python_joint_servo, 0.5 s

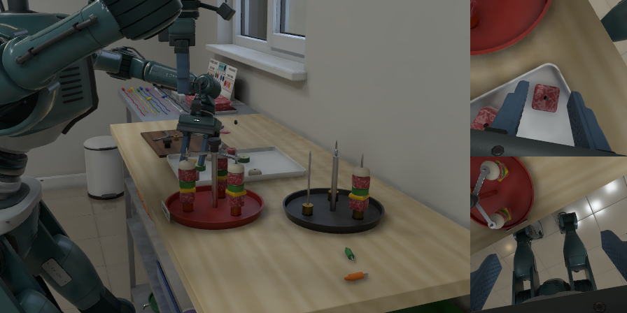R joints 117 29 -84 110 -62 98 -95, 346 -69 333, 0 0 -100, 0 -100 0, 110. L joints 51 71 -65 108 -77 80 -86, 355 273 64, -22 -42 -88, -89 45 1, 44. Torso joints 386. Base. Camera 369 -1086 499, 7 95 -30, 100 -7 0
right.servo_j([2.033, 0.505, -1.475, 1.924, -1.074, 1.718, -1.665])
right.gripper.move(0.110)
left.servo_j([0.895, 1.237, -1.135, 1.887, -1.343, 1.390, -1.497])
left.gripper.move(0.044)
torso.move(0.386)
base.move(0.000, 0.000, 0.000)

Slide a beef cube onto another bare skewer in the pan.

left.servo_j([0.859, 1.232, -1.149, 1.869, -1.365, 1.340, -1.500])
